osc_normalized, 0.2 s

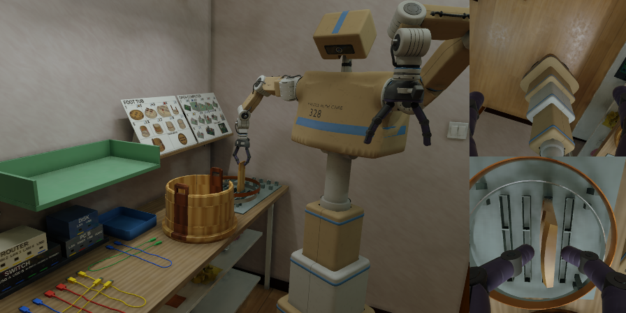R -48 -707 201, 0 0 -100, -40 92 0, 27, tips 0 -22 146, 0 21 147. L 335 399 561, 0 0 -100, 77 -64 0, 126, tips 0 75 146, 0 -74 147. Base. Camera 1189 829 716, -59 -77 -24, -80 61 2

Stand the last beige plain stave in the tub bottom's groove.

[0.000, 0.001, -0.006, 0.000, 0.000, 0.000, 0.57, 0.000, 0.000, 0.000, 0.000, 0.000, 0.000, -0.001, 0.002, 0.000, 0.000, 0.000, 0.000, -1.00, 0.000, 0.000, 0.000, 0.000, 0.000, 0.000, 0.000, 0.000, 0.000]
